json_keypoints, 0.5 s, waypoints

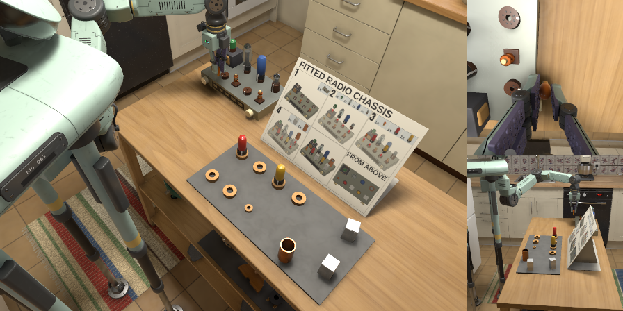R 730 -97 144, -1 0 -100, -94 33 1, 14. Base. Camera -177 -581 908, 57 27 -77, 42 -91 0
{"arm": {"points": [731.1, -96.4, 264.1, 746.3, -102.1, 144.0, 714.4, -91.0, 144.2]}, "base": [0.0, 0.0, 0.000]}

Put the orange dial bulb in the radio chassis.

{"arm": {"points": [818.2, -33.3, 250.0, 833.5, -27.7, 130.1, 803.3, -38.5, 130.0]}}
